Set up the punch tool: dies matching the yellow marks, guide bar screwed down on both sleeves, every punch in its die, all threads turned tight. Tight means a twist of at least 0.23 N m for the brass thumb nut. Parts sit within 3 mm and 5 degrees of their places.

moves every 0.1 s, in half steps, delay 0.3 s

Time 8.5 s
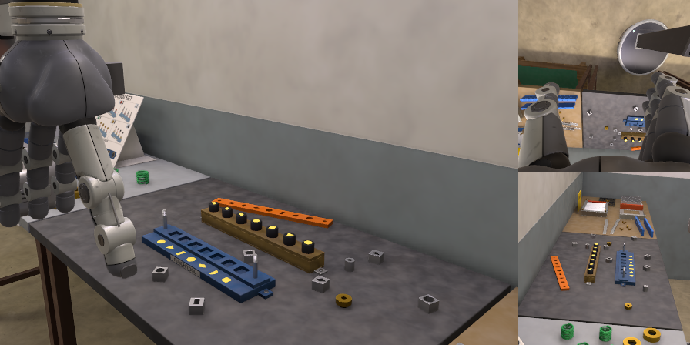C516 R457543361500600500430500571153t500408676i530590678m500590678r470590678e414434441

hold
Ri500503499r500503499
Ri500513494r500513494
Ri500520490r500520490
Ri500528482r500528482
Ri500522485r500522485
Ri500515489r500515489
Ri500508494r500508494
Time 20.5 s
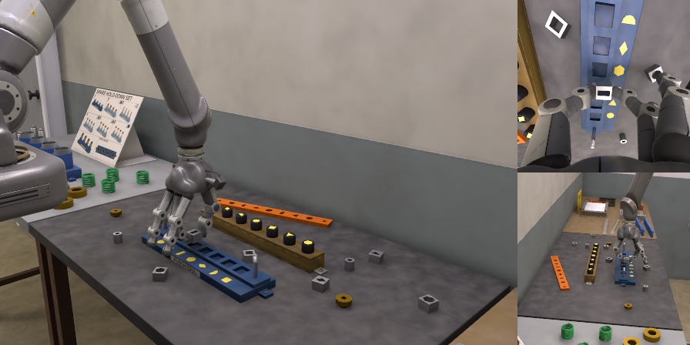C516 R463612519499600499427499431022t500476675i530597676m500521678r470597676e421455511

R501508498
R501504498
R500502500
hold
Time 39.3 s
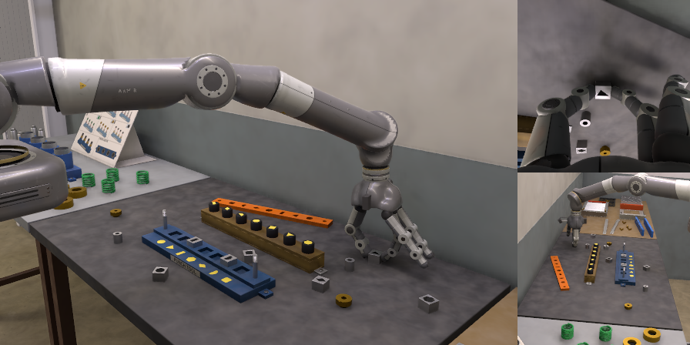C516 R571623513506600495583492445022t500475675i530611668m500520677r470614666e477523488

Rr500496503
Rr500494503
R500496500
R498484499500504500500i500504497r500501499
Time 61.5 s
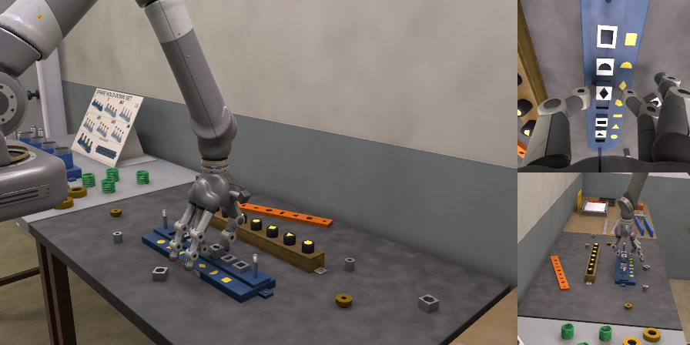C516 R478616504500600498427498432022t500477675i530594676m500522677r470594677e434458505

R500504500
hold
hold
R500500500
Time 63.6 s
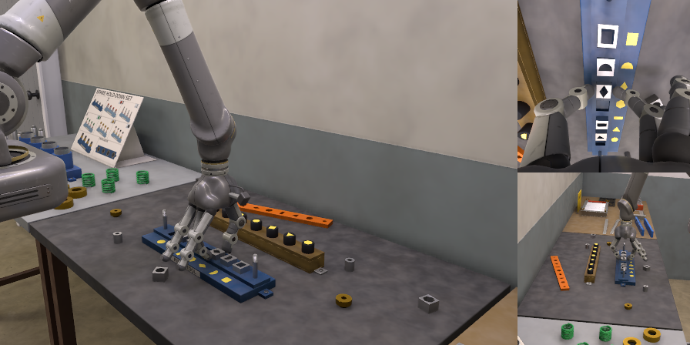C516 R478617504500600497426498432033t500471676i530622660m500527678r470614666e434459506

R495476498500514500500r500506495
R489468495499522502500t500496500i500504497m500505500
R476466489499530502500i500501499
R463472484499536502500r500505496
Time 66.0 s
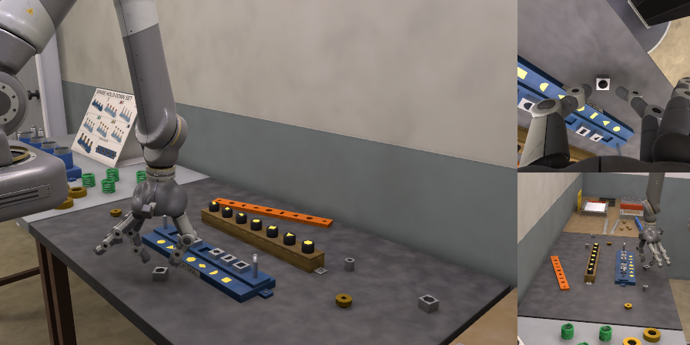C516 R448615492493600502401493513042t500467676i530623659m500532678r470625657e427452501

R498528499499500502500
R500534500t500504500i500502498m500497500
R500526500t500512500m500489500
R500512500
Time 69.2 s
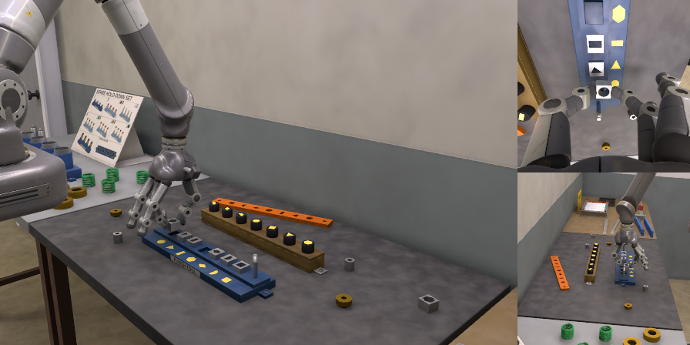C516 R448612536494600494427492432022t500476675i530597676m500521677r470595677e408457520

R501506498e506504501
R500504500e504502500
hold
hold
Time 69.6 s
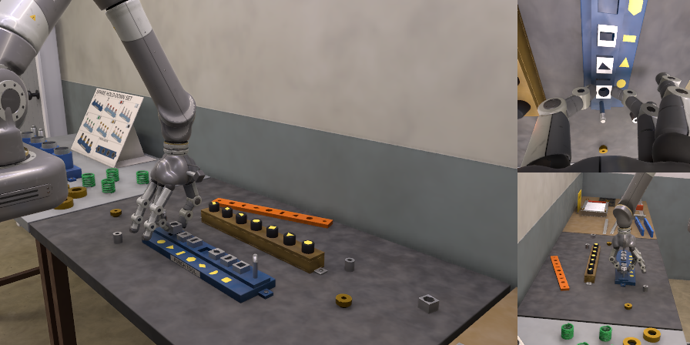C516 R449615536493600495428492431022t500476675i530597676m500521677r470595677e409459521

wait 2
R500500500
R500502500498500499500
hold
R498504499
R499504497
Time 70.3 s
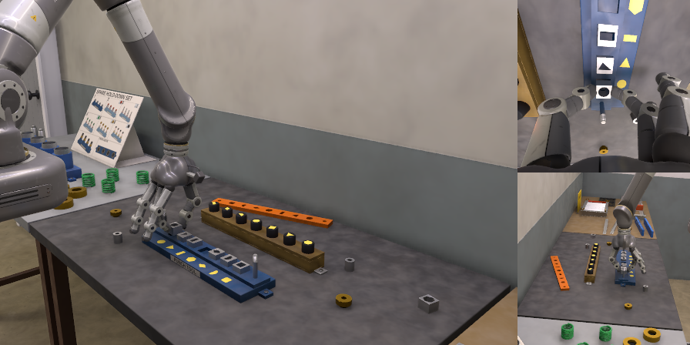C516 R449615536494600495428492431022t500476675i530597676m500521677r470595677e409459522

R501506498
hold
R500504500
hold
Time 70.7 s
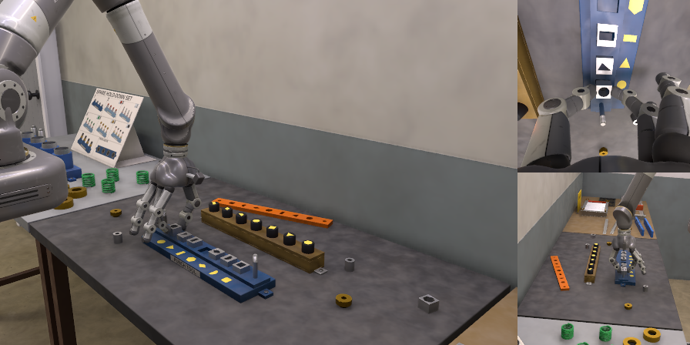C516 R449616536494600494428492431022t500476675i530597676m500521677r470595677e410460522

hold
hold
Rt500506498m500490497
Rt500499500m500499500
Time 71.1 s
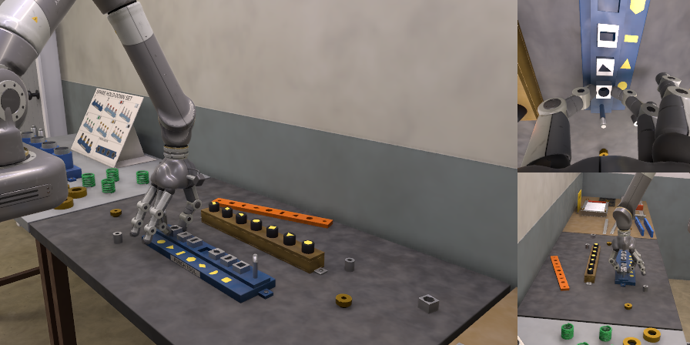C516 R449617536494600494428492431022t500476675i530597676m500521677r470595677e410461522

Rt500498500m500501500
Rt500497500m500503500
Rt500497500m500503500
hold
Ri500509495m500502500r500510495
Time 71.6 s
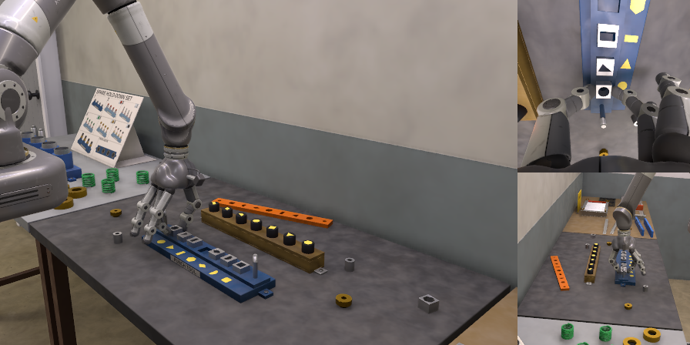C516 R449617536494600494428492431026t500474676i530597676m500523678r470595677e410460522

Rt500499500i500516490m500502500r500517491
Rt500499500i500517490r500521487
Ri500516489r500519487
Rt500499500i500514490
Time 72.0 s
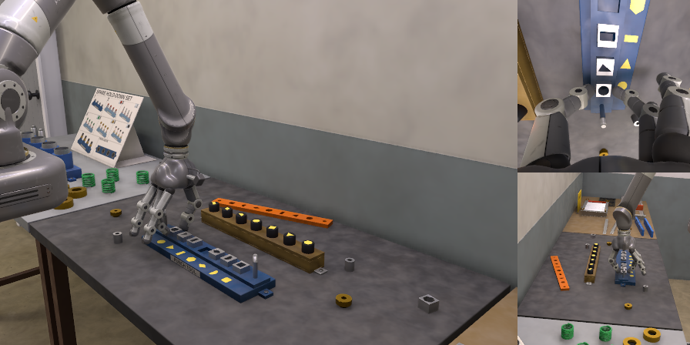C516 R449617536494600494428492431031t500472676i530603672m500526678r470603673e410460522

Ri500510492r500509493
Rr500505496
R500498500i500503497
R500492500r500502498
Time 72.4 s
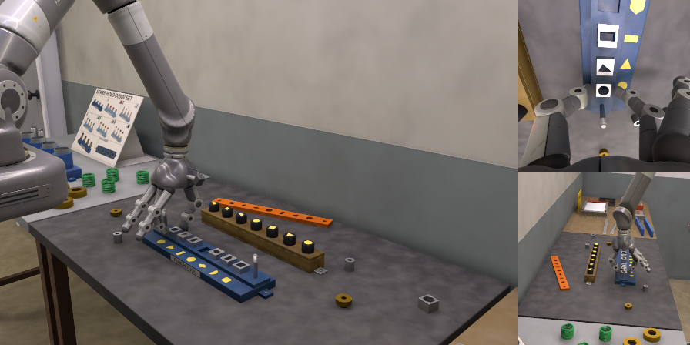C516 R449617536494600494428492431033t500471676i530622660m500527678r470621660e410460522

R509480495500486500500
R524468486502466501500
R544468476502450501500t500496500m500505500
R562478464502438501500
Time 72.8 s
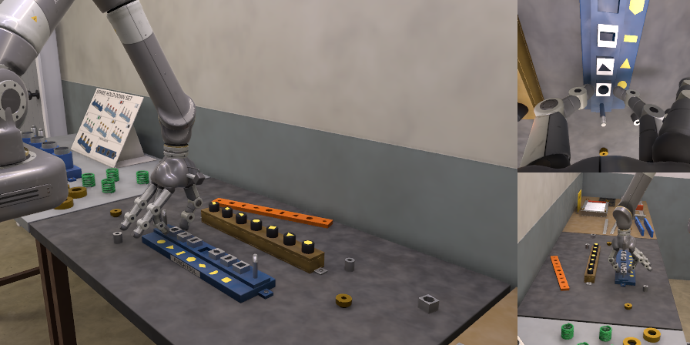C516 R449615536494600494431492428033t500471676i530624657m500527678r470624657e409459521

R572486462502432501500t500496500m500504500
R574492461501432503500
R574494461501432503500
R573498458501430503500
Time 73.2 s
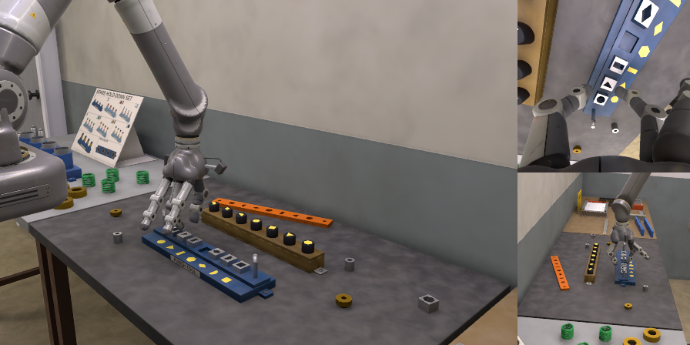C516 R464609528496600493475493403041t500467676i530624657m500531678r470625657e418455513

R573498458502430501500
R573498460502432501500e559504452
R574496461501432503500
R575498459501432503500
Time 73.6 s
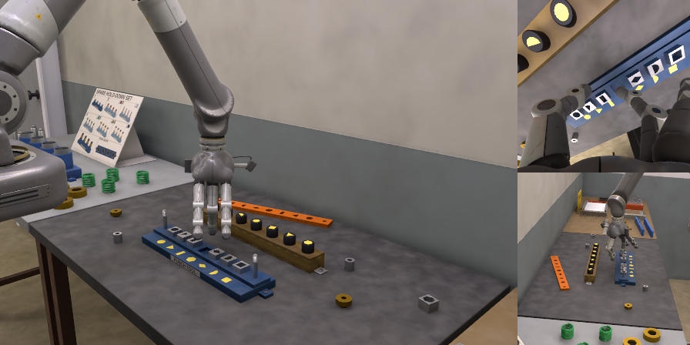C516 R478609520498600493522494403042t500466676i530624657m500531678r470625657e431456505

R573500458499432502500
R572498460499432502500
R572496460499432502500
R573498458499432502500
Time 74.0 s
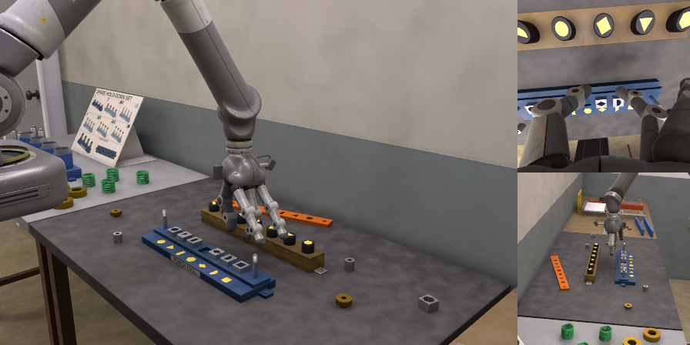C516 R497608510500600492574495432042t500466676i530624657m500531678r470625657e443458495

R573498460499432502500
R572498460499432502500
R572498460497432501500
R575498459498432499500
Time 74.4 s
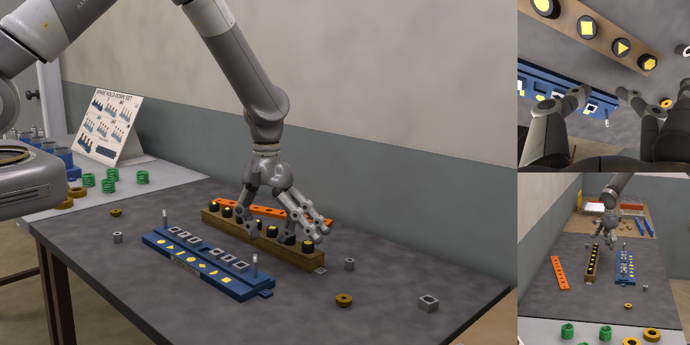C516 R511608502502600492596496473042t500466676i530624657m500532678r470625657e452462484

R573498458498432499500
R573498458498432499500
R573498460497432501500
R572498460498430499500
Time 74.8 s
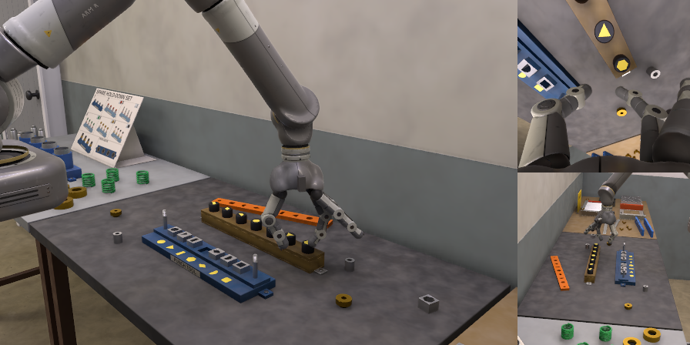C516 R528607493505600493597497525042t500466676i530624657m500532678r470625657e460467474

R572498460498430499500
R573498458498432499500
R575498459499432497500
R573498458497432497500
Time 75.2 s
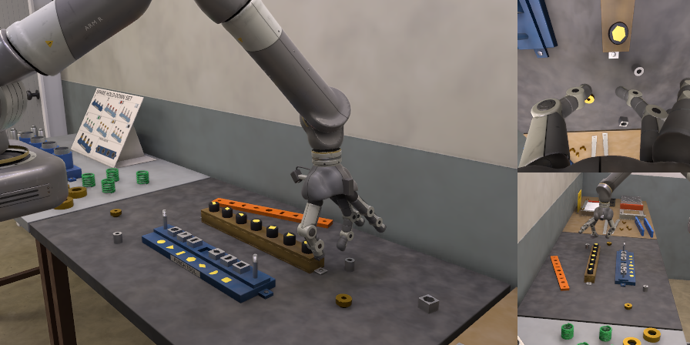C516 R544607484508600494570498571042t500466676i530624657m500532678r470625657e467474462

R573498458497430497500
R572498460499430497500
R572500460499432497500
R573504460500434496500e524572460
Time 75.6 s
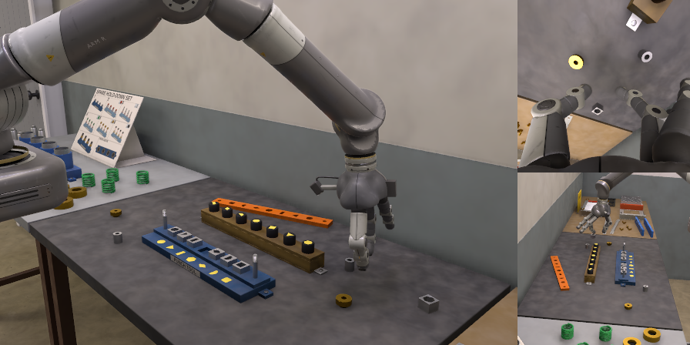C516 R560606475511599498525499597042t500466676i530624657m500532678r470625657e473484452

R569508463500436496500e523582464
R562516464500440496500
R552522473500448496500
R533524484499466497500
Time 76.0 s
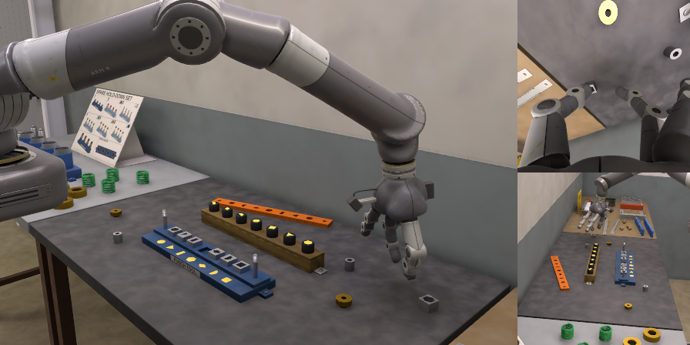C516 R576607466512599504474500597042t500466676i530624657m500532678r470625657e479500444

R514520493499482497500
R505512498
R501506498
R499502502500500500500
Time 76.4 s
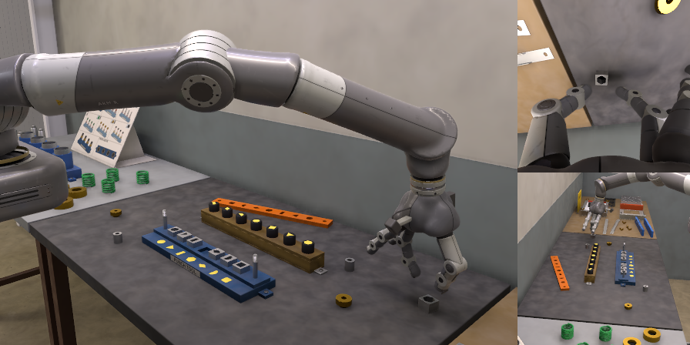C516 R584612462512599507448500585042t500466676i530624657m500532678r470625657e482515444

hold
hold
R500500500
R500502500
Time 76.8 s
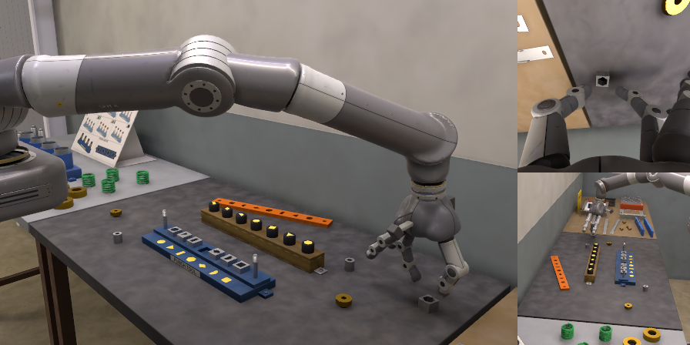C516 R584613462512599507448500585042t500466676i530624657m500532678r470625657e482516444

R502508501
R503516499500502500500
R503530499500504500500
R504538500500506500500
R502538501
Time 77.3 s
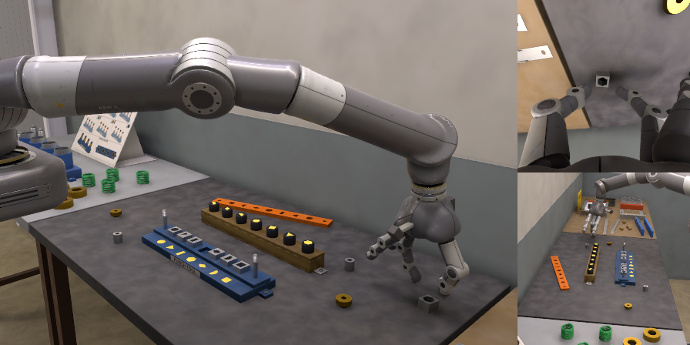C516 R584615462512599507448500586042t500466676i530624657m500532678r470625657e482518445

R500528500t500506500m500494500
R500516500t500512500m500488500
R500508500t500502500m500499500
Rt500505499i500498502m500493498r500498502
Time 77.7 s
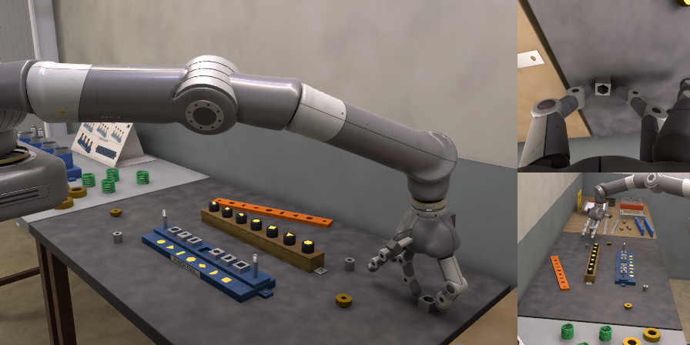C516 R585623462512599507450500587038t500468676i530624657m500529678r470625657e482524447

Rt500510497i500493506m500486495r500493506
Rt500516495i500493506m500478492
Ri500492506m500481494r500493506
Ri500492506r500492506
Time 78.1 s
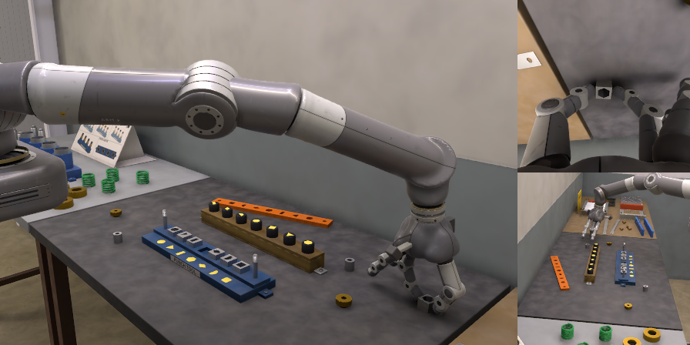C516 R585623462512599507450500587025t500474675i530623659m500522677r470623659e482525447

Rt500512496i500492506r500492506
Ri500492505m500482493r500492506
Ri500492505r500492505
Ri500492505
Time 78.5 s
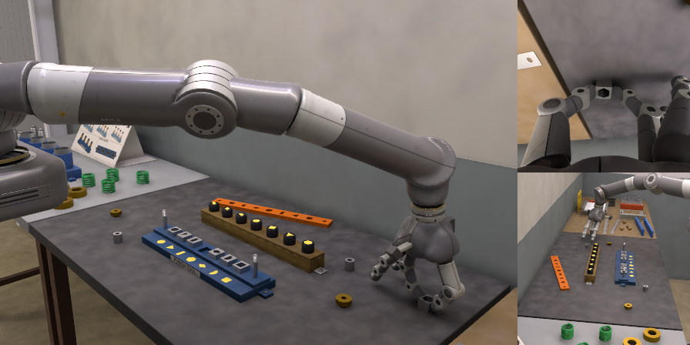C516 R585623462512599507450500587022t500476675i530613666m500521677r470613666e482525447

R500496500i500492505r500497502
R500488500500502500500i500492505r500496502
R497472501500506500500
R489458504500510500500
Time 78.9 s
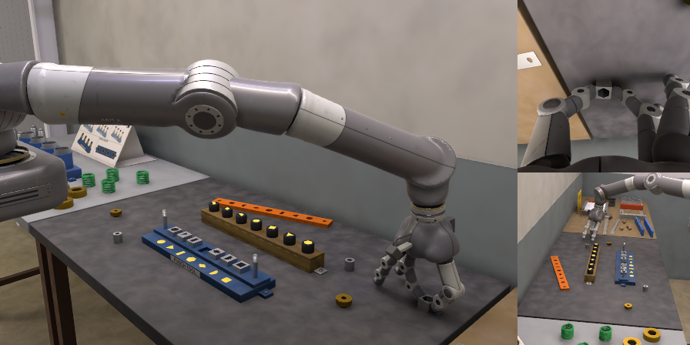C516 R585623462512599507450500587022t500476675i530604672m500521677r470606671e482525447

R475450511500516500500r500497502
R460448517500520500500r500496502
R446454524502522501500
R432466531501524503500r500499500
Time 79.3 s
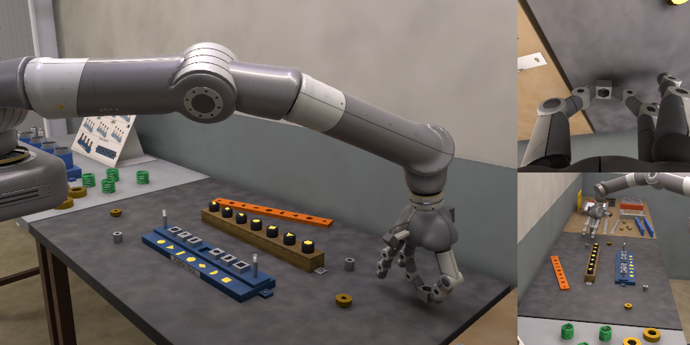C516 R582615463513599506457500590022t500476675i530598675m500521677r470602673e481513444

R419480534499524502500r500499500e470412493
R410488539499526502500r500498501
R405492541501528503500
R404496543502530501500r500497501
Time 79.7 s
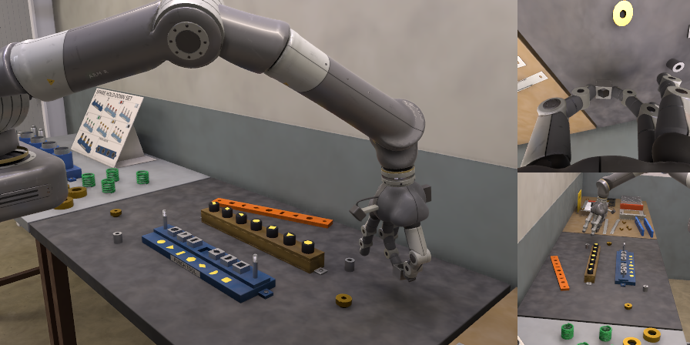C516 R568608469514599503474500597022t500476675i530598675m500521677r470599675e475491442

R404496545502530501500
R403496542501528503500
R404496543499528502500
R404496543499530502500
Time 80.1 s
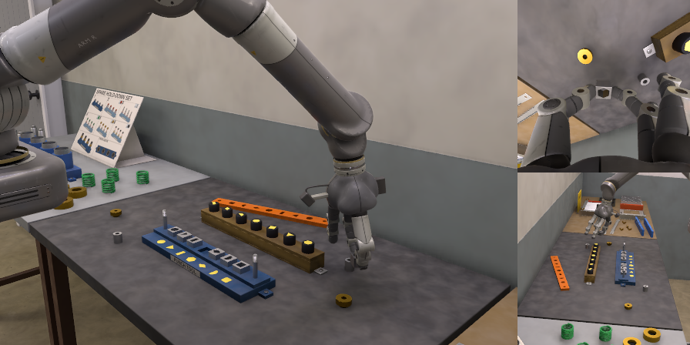C516 R544606480515599501499499600022t500476675i530598675m500521677r470595676e468474447

R406496544501530503500
R407496542501528503500
R408496540499528502500
R406496544499530502500e459466552
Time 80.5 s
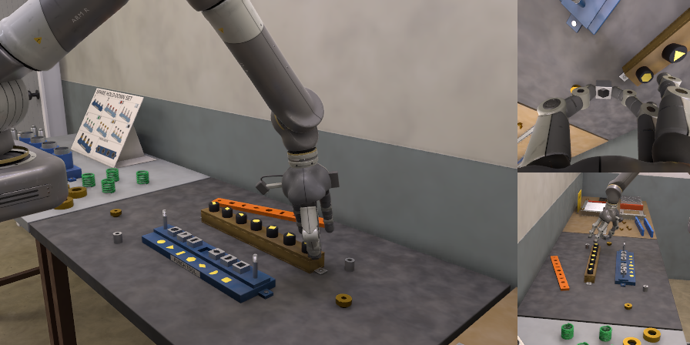C516 R526606488515599498519499598022t500476675i530598675m500521677r470595676e459463458

R404496543500530500500e458468549
R405496541500528500500e455470552
R405496541499528502500
R406498544499530502500
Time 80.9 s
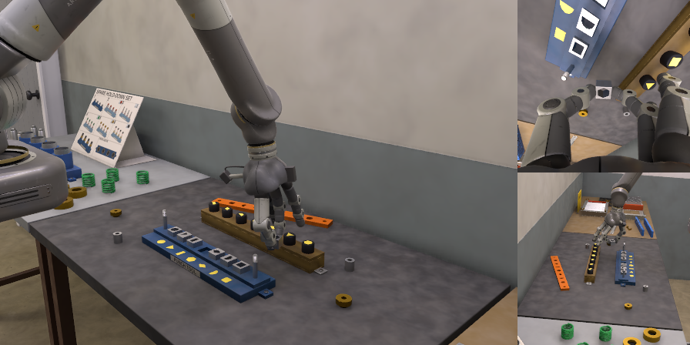C516 R505605497514599495540499592022t500476675i530598675m500521677r470595676e450454469

R407502542499530502500
R410512541500528500500
R418524536500526500500
R442536527499522502500
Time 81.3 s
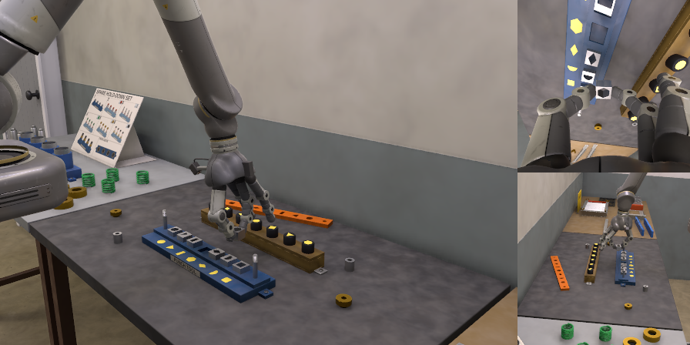C516 R484605506512599492560499580022t500476675i530598675m500521677r470595676e439450482

R468542514501516503500
R487532505
R496518500500502500500
R500510500
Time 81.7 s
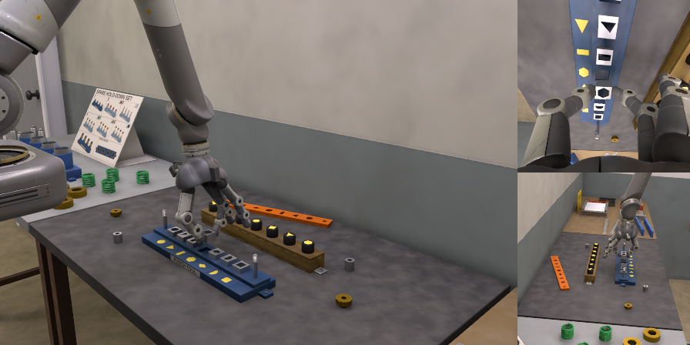C516 R471612512511599490572499569022t500476675i530598675m500521677r470595676e436452494

R500506500
hold
R500502500
hold
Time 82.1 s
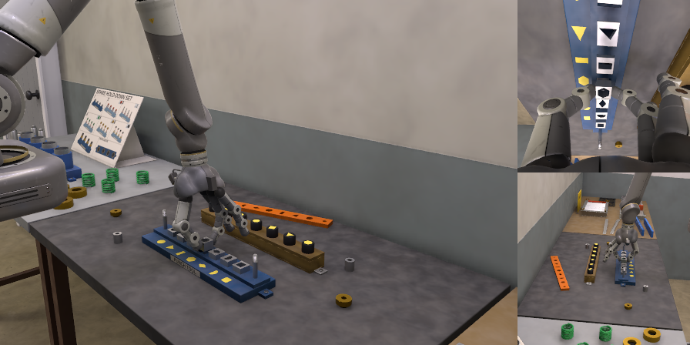C516 R470615513511599490573499568022t500476675i530598675m500521677r470595676e437454496

R500500500
hold
hold
hold
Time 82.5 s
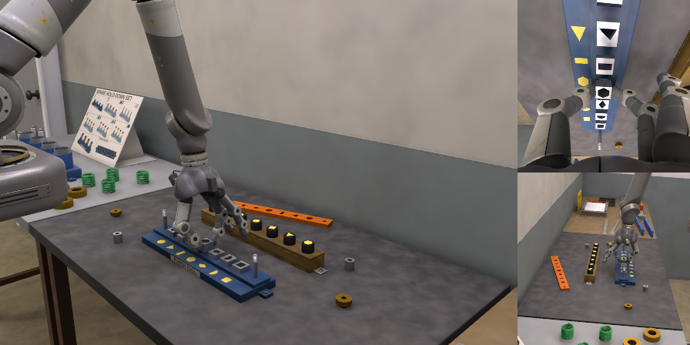C516 R471615512511599490573499568022t500476675i530598675m500521677r470595676e437455496

hold
R500500500502502501500
R500504500
R500506500
R500506500
R500504500
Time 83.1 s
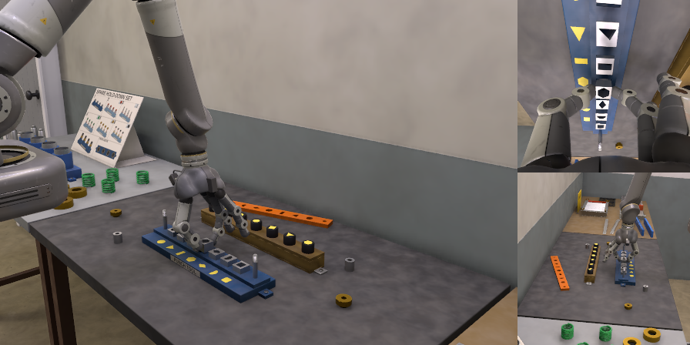C516 R470616512510599491573499568022t500476675i530598675m500521677r470595676e437455496

R500502500
hold
hold
R498500499t500506498m500490497
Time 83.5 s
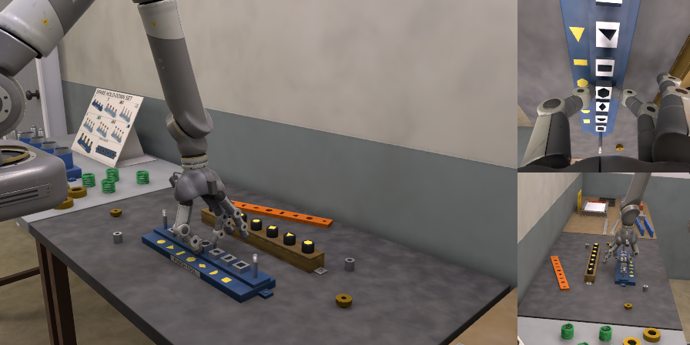C516 R471617513510599491573499568022t500476675i530598675m500521677r470595676e438456497

Rt500501500m500499500
Rt500498500m500501500
Rt500497500m500503500
Rm500503500
hold
